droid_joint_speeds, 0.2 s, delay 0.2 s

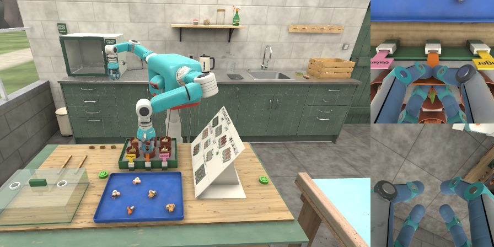R joints 62 100 -49 127 107 -90 -10, 328 -394 246, -1 0 -100, 58 81 -1, 30, tips 0 -22 123, 22 0 124, 0 22 123, -22 0 123. L joints 52 97 -65 102 -82 73 38, 380 526 125, 0 0 -100, 94 35 0, 2, tips 0 9 122, 8 0 123, 0 -7 123, -7 0 123. Torso joints 537. Base. Camera 626 1356 692, -42 -79 -45, -88 47 2

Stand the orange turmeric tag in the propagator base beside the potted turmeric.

[0.01, -0.01, 0.00, 0.00, 0.00, -0.02, 0.01, 0.76, 0.000, 0.000, 0.000, 0.000, 0.000, 0.000, 0.000, 0.000, 0.000, 0.000, 0.000, 0.000, -0.13, -0.04, 0.09, -0.03, -0.03, -0.02, -0.01, 1.00, 0.000, 0.000, 0.000, 0.000, 0.000, 0.000, 0.000, 0.000, 0.000, 0.000, 0.000, 0.000, -0.003, 0.000, 0.000, 0.00]
